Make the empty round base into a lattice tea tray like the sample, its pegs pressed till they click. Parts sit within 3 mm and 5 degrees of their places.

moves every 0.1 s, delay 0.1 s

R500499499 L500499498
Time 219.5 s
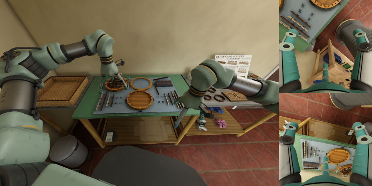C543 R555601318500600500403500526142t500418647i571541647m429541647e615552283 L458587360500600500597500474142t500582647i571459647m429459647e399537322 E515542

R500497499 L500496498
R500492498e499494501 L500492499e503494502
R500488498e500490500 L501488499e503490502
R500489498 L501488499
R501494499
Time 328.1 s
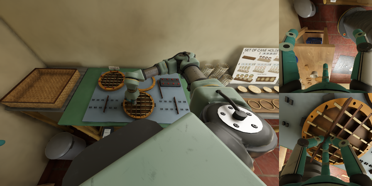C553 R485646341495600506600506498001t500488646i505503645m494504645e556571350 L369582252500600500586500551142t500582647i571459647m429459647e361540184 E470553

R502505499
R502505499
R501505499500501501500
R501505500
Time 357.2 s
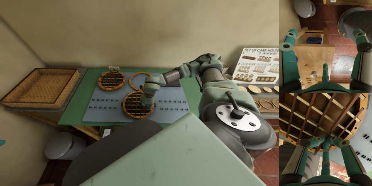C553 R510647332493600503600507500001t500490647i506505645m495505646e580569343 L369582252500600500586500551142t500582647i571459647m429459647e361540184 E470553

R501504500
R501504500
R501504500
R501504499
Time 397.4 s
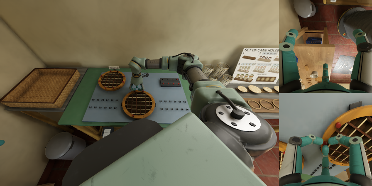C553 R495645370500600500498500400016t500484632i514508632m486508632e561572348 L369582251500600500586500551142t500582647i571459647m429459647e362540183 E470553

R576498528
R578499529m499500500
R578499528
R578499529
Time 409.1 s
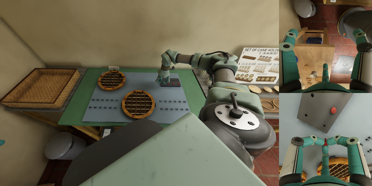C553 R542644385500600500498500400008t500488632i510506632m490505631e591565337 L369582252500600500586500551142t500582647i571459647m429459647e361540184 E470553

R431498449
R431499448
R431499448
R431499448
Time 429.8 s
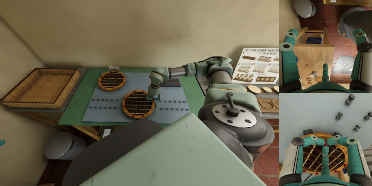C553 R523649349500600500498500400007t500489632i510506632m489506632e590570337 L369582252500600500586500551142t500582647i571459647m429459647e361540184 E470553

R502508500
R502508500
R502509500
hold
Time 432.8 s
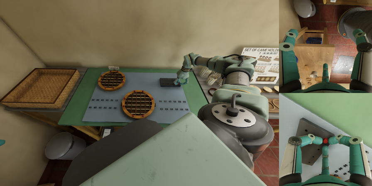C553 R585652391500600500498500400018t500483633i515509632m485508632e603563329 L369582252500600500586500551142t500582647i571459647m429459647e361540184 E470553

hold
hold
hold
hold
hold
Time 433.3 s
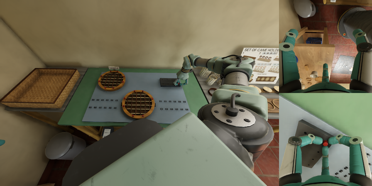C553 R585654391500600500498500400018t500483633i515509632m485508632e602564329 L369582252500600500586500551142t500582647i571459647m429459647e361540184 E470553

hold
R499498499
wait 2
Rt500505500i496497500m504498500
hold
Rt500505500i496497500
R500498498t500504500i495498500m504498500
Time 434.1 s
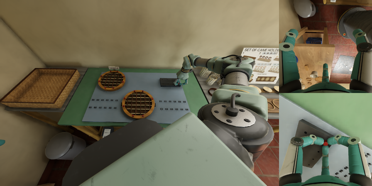C553 R585654391500600500498500400011t500487633i512506633m488507632e602564329 L369582252500600500586500551142t500582647i571459647m429459647e361540184 E470553

R500494498t500502498i496498497m504498498
R499487497t500508493i489494490m511494491
R494476493t500513489i482490483m518490484
R486469486t500514490i481489483m519489483
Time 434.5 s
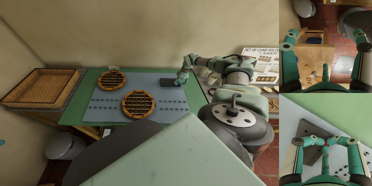C553 R585651390500600500498500400008t500489632i510506632m489506632e603564329 L369582252500600500586500551142t500582647i571459647m429459647e361540184 E470553

R470471471
R458479458
R446489448
R441495443
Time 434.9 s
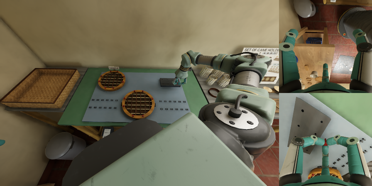C553 R574643381500600500498500400007t500489632i510506632m489506632e608559325 L369582252500600500586500551142t500582647i571459647m429459647e361540184 E470553

R438498440
R437499439
R437499439
R438499439
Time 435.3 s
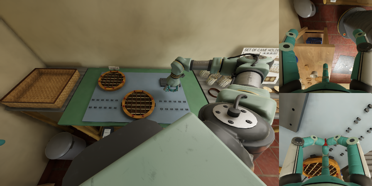C553 R554643362501600501498501400007t500489632i510506632m489506632e609559324 L369582252500600500586500551142t500582647i571459647m429459647e361540184 E470553

R438499439e473514523
R439499441e466517527
R445501446e462517528
R455503455e462519524
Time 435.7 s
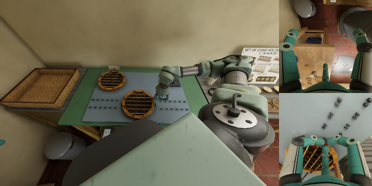C553 R533643342500600501498501400007t500489632i510506632m489506631e601563330 L369582252500600500586500551142t500582647i571459647m429459647e361540184 E470553

R470506469
R483508482
R494506492
R499503497
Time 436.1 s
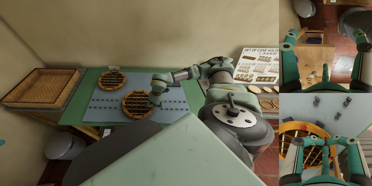C553 R523645332500600500498500400007t500489632i510506632m489506632e591569337 L369582252500600500586500551142t500582647i571459647m429459647e361540184 E470553

hold
hold
hold
hold
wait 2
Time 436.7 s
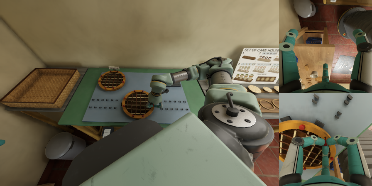C553 R523646332500600500498500400007t500489632i510506632m489506632e591570337 L369582252500600500586500551142t500582647i571459647m429459647e361540184 E470553

R501500500
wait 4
R501500499
R502501500
R502503500
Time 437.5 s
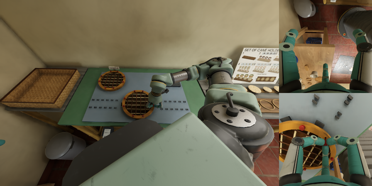C553 R523646332500600500498500400007t500489632i510506632m489506632e591570337 L369582252500600500586500551142t500582647i571459647m429459647e361540184 E470553

R501505500
R501506499
R500506499
R501506499
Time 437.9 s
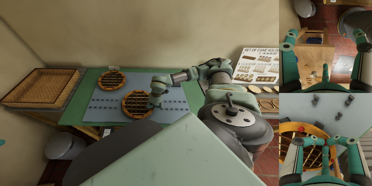C553 R523648332500600500498500400007t500489632i510506632m489506631e591571337 L369582252500600500586500551142t500582647i571459647m429459647e361540184 E470553

R501506499
R501507500
R501508500
R501508500
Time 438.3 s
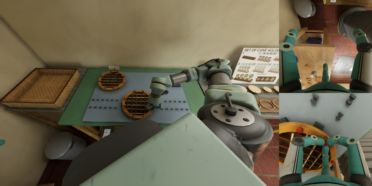C553 R523650332500600500497500400007t500489632i510506632m489506631e590572337 L369582252500600500586500551142t500582647i571459647m429459647e361540184 E470553

R501509499
hold
hold
hold
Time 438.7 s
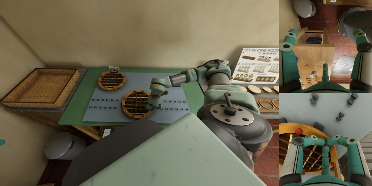C553 R523651332500600500498500400008t500489632i510506632m489506631e590573337 L369582252500600500586500551142t500582647i571459647m429459647e361540184 E470553

hold
R502503499t500507496i489494493m510494493
R502501499t500501500i499500500m501500500
R501500500t500498500i501501500m499501500
R501499500t500497500i502501500m498501500
R501495499t500496500i503502500m497502500
R502490499t500499500i501500500m499500500
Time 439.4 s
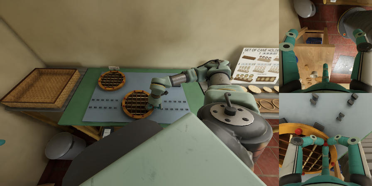C553 R523651332500600500498500400012t500487632i512507632m488507632e590573336 L369582252500600500586500551142t500582647i571459647m429459647e361540184 E470553

R506479500t500492500i508504500m493504500
R512468503t500484501i514508500m486508501
R526460507t500481506i519511508m482511508
R542457511t500484508
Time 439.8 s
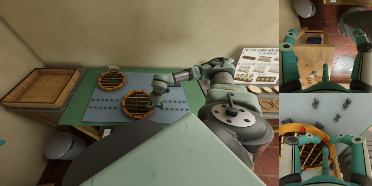C553 R525644332500600500498500400034t500474633i522512632m478512632e592570336 L369582252500600500586500551142t500582647i571459647m429459647e361540184 E470553

R557462515t500491506
R565469517
R563480517t500499500i501501500
R555489515t500498501m499500500
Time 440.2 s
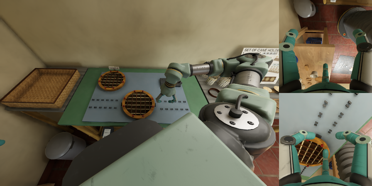C553 R543632338500600500498500400059t500462640i533518640m468519639e608559325 L369582252500600500586500551142t500582647i571459647m429459647e361540184 E470553

R539496511t500500499
R524499507
Rt500501499
hold
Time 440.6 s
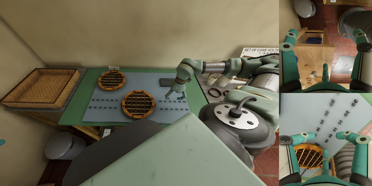C553 R556631342500600500498500400060t500462639i533519640m467519640e617553314 L369582252500600500586500551142t500582647i571459647m429459647e361540184 E470553

hold
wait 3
R500499498
hold
hold
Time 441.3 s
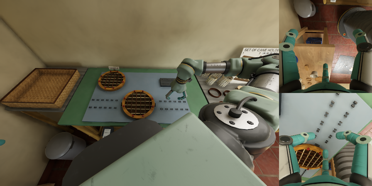C553 R556631342500600500498500400060t500462639i533519640m467519640e618553313 L369582252500600500586500551142t500582647i571459647m429459647e361540184 E470553

hold
hold
hold
hold
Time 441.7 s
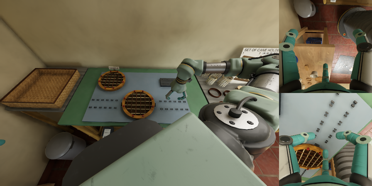C553 R556631341500600500498500400060t500462639i533519640m467519640e618553313 L369582252500600500586500551142t500582647i571459647m429459647e361540184 E470553

hold
hold
hold
hold
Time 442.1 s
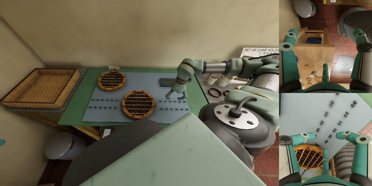C553 R556631341500600500498500400060t500462639i533519640m467519640e618553313 L369582252500600500586500551142t500582647i571459647m429459647e361540184 E470553

done
